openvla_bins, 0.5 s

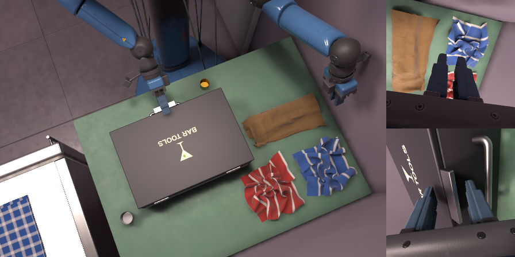R -98 -70 1257, 30 85 44, -25 -37 89, 44. L 447 -94 1123, 24 47 85, 37 77 -53, 14. Base. Camera 1339, 0 -22 -97

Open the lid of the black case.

128 124 113 128 128 128 119 128 128 128 128 128 128 39 128 128 128
